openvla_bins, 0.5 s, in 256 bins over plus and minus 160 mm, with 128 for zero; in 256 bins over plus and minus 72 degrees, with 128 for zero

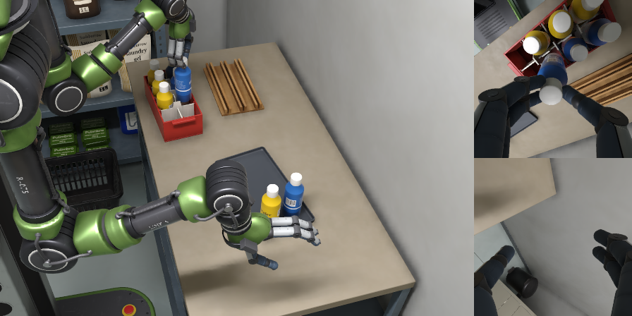R 108 184 1109, 76 41 50, 64 -57 -51, 100, tips 0 -59 146, 12 58 147, -12 58 147. L -155 -279 1584, -3 73 69, 35 -64 69, 18, tips 0 18 145, 12 -17 146, -12 -18 146. Base. Camera 1153, 3 -70 -71

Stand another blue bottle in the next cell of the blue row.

128 128 128 128 128 128 202 128 128 128 128 128 128 128 128 128 126 161 161 128 128 128 7 128 128 128 128 128 128 128 128 128 128 128 128
